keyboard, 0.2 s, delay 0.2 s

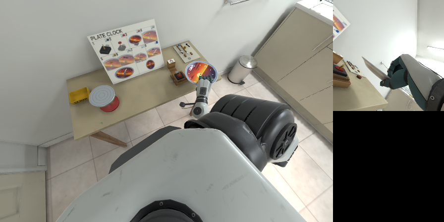R 209 539 458, 21 46 86, 2 -89 46, 1, tips 18 20 127, 21 36 92, 6 35 101, -10 37 105, -28 77 109. Base. Head -35 65. Camera 1505, 0 91 42, 100 0 0

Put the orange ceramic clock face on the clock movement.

> a36 f2 w21 q5 x1
